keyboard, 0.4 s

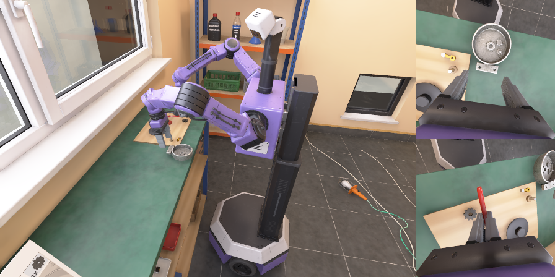R -130 644 1174, 4 92 -38, -23 -36 -90, 8. L -186 638 910, 19 98 -4, -17 -1 -99, 74. Base. Camera 1528, 1 57 82, 100 -2 0

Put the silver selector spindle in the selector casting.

R> a32 f5 w60 i16 q2 j1 x8 L> a25 r14 w10 k3 l16
